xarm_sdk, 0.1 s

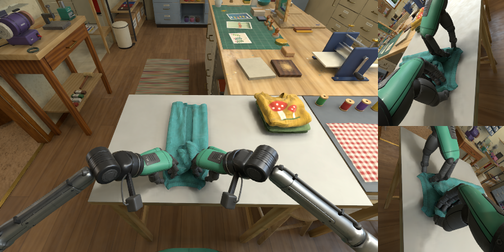R 346 -44 877, 6 8 -99, 57 81 10, 16, tips 15 32 124, 21 63 126, 4 63 126, -12 63 122, -28 65 109. L 341 69 877, 6 -9 -99, -56 82 -11, 19, tips 15 -29 124, 21 -63 126, 4 -63 125, -13 -62 122, -28 -65 109. Base. Head 0 46. Camera 99 0 1389, 66 0 -75, 0 -100 0
right.set_servo_cartesian([346.1, -44.4, 876.8, 174.3, 0.4, 144.7])
right.set_gripper_position(145)
right.move_thumb(14.9, 31.8, 124.3)
right.move_index(21.0, 63.0, 125.5)
right.move_middle(3.9, 63.2, 125.6)
right.move_ring(-12.3, 62.8, 121.9)
right.move_little(-27.8, 64.8, 109.1)
left.set_servo_cartesian([340.7, 69.0, 877.2, -173.9, 0.0, -145.7])
left.set_gripper_position(171)
left.move_thumb(15.0, -28.7, 124.5)
left.move_index(21.2, -63.2, 125.6)
left.move_middle(4.0, -62.9, 125.4)
left.move_ring(-12.7, -61.7, 121.9)
left.move_little(-27.5, -65.1, 109.3)
base.move(0.0, 0.0, 0.0)
head.move(-0.1, 45.9)

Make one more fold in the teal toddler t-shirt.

right.set_servo_cartesian([348.1, -42.4, 876.5, 174.3, 0.4, 144.7])
right.set_gripper_position(75)
right.move_thumb(14.8, 34.9, 124.3)
right.move_index(21.0, 58.0, 125.5)
right.move_middle(3.9, 57.2, 125.6)
right.move_ring(-12.3, 56.8, 121.9)
right.move_little(-27.8, 59.8, 109.1)
left.set_servo_cartesian([341.8, 67.0, 876.9, -173.9, 0.0, -145.7])
left.set_gripper_position(88)
left.move_thumb(15.0, -33.7, 124.4)
left.move_index(21.2, -57.2, 125.6)
left.move_middle(4.0, -57.9, 125.4)
left.move_ring(-12.7, -55.7, 121.9)
left.move_little(-27.5, -60.1, 109.3)
base.move(-0.1, -0.1, 0.0)
